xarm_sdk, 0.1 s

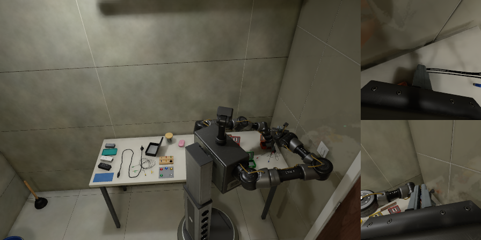R 566 -16 1233, 72 63 -28, 66 -75 -1, 5. L 742 82 817, 24 -45 -86, -88 -48 0, 0. Base. Camera -630 -816 2318, 35 71 -61, 88 -47 -4
right.set_servo_cartesian([565.9, -15.7, 1233.5, -179.0, -73.9, 40.2])
right.set_gripper_position(41)
left.set_servo_cartesian([742.0, 82.5, 816.8, 179.9, -31.1, -61.4])
left.set_gripper_position(0)
base.move(0.0, 0.0, 0.0)

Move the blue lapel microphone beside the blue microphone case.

right.set_servo_cartesian([564.7, -16.1, 1242.1, -180.2, -74.6, 41.5])
right.set_gripper_position(0)
left.set_servo_cartesian([742.2, 82.6, 815.8, 179.8, -31.1, -61.4])
base.move(0.2, 0.0, 0.0)
